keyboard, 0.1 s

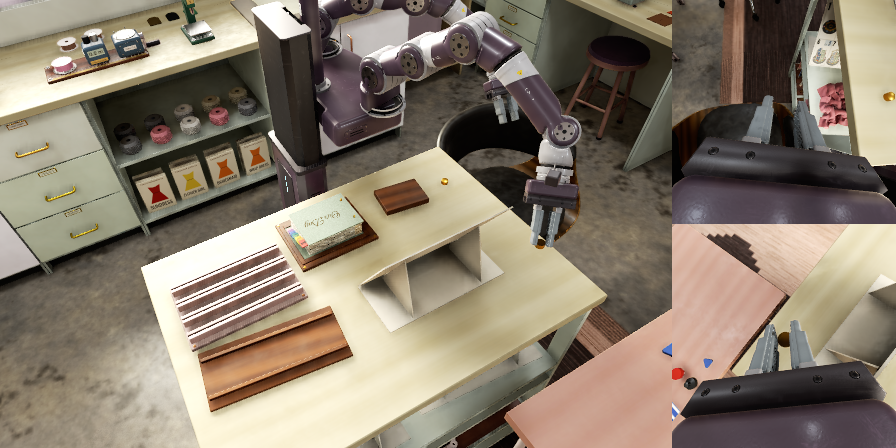R 390 798 675, -16 77 -62, -97 1 25, 19. L 483 907 1262, 22 74 -63, -95 1 -31, 30. Base. Camera 1011, -4 73 68, 100 6 0

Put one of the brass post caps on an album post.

R> a16 r11 w12 e1 x19
